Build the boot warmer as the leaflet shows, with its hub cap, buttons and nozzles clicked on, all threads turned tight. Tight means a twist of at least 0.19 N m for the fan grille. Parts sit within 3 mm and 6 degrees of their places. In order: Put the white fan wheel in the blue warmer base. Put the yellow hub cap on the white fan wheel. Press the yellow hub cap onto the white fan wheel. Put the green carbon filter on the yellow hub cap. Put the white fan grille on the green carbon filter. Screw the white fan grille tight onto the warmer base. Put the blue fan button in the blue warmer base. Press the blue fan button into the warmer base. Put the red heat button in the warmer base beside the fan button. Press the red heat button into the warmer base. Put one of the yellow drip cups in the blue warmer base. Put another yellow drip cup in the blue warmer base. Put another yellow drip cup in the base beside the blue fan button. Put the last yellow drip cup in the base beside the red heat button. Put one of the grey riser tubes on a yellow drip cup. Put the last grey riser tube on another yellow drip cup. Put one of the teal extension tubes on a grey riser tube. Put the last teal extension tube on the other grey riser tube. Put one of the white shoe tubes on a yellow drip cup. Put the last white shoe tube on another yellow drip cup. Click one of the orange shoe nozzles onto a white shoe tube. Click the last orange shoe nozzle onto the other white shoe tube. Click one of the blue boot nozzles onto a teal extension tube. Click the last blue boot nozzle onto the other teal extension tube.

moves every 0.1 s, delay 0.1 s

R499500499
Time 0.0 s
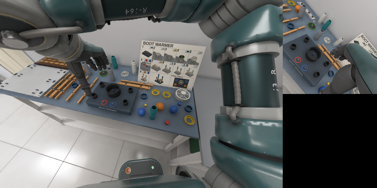C551 R460552311500600500490500599096t515488623i521606624m504606625r487607622l472604602e542506312

Rm500498500
Ri498500500m500481499r500489501l500498501
Ri496500500m500456485r500458494l502476507
Ri495500500m502446462r502437467l506446496
Rm502460457r503451448l507440468
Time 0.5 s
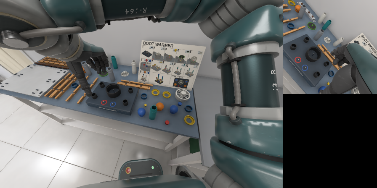C551 R460552311500600500490500599085t515488623i518605624m504571616r487575619l473588608e542506312

Ri498500500m502484470l505463455
Rl501490466
Rm500499494l500500486
Rm500500496r500500498l500502495
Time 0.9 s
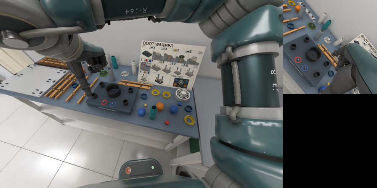C551 R460552311500600500490500599071t515488623i515605624m506544579r490540571l479538566e542506312

R499498498m500500497r500501496l500501497
R499494498e500494500
R499488499r500500498e500488500
R499482499r500500499e500482501
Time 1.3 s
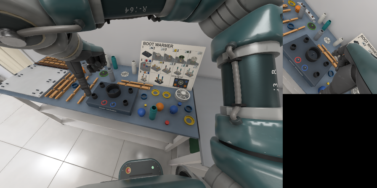C551 R460552311500600500490500599072t515488623i515606624m506544575r490540567l478539560e542507312

R499477499e500479500
R499472499e501476499
R500474499e501477499
R500477498e500479500
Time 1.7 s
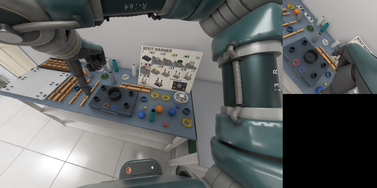C551 R460551311500600500490500599072t515488623i515606624m506544575r490540566l478539560e542505312

R499479498e500480501
R499478499e500479501
R499477499e500478501
R499478499e500478500
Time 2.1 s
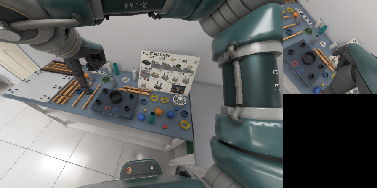C551 R460550311500600500490500599072t515488623i515606624m506544575r490540566l478539560e542505312

R499479498e500479500
R499479498e500480500
R499479499e500480501
R499478499e500479501
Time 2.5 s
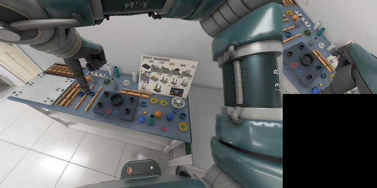C551 R460550311500600500490500599072t515488623i515606624m506544575r490540566l478539560e542506312

R499478499e500478500
R499479498e500479500
R499480498e500480500
R499480499e500480501
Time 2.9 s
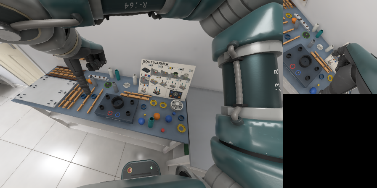C551 R460550311500600500490500599072t515488623i515606624m506544575r490540566l478539560e542505312

R499482499e500480502
R499487499e500484502
hold
hold
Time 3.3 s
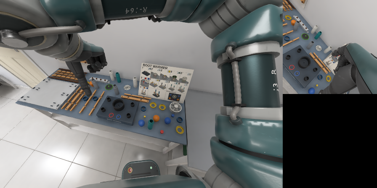C551 R460552311500600500490500599072t515488623i515606624m506544575r490540566l478539560e542506312

hold
hold
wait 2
R499499498 B501503499
B502510496
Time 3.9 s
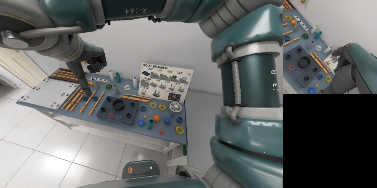C551 R460552311500600500490500599072t515488623i515606624m506544575r490540566l478539560e542506312

B505519491
B507528487
B510536484
B511543481
